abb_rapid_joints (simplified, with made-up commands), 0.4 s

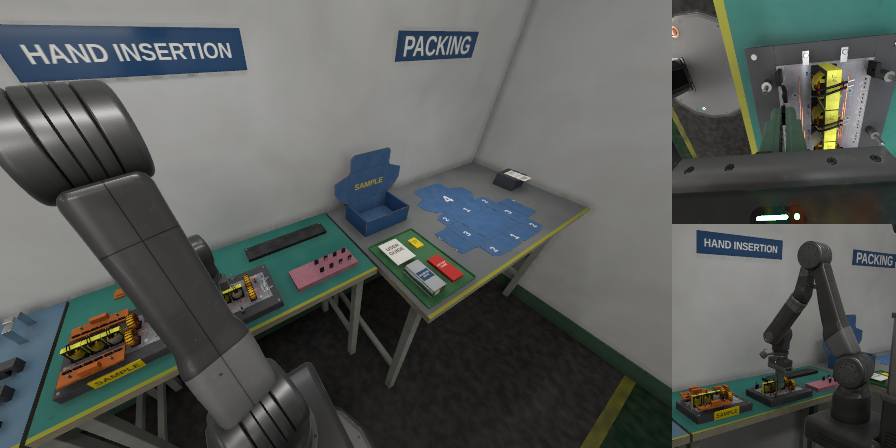R joints -16 32 112 0 36 -73, 419 36 74, 0 0 -100, 100 -1 0, 4. Torso joints 447. Base. Camera -95 -45 701, 67 -41 -62, -52 -85 0
MoveAbsJ [-16.1,31.8,112.3,0.1,36.0,-73.4], v10, fine, tool0;
g_MoveTo 3.7;
Set_torso [447.1];
Set_base [0.0,0.0,0.0];

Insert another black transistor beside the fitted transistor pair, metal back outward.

MoveAbsJ [-16.0,32.6,112.3,0.1,35.2,-73.4], v20, fine, tool0;
g_MoveTo 0.5;
Set_base [-0.2,-0.2,0.0];
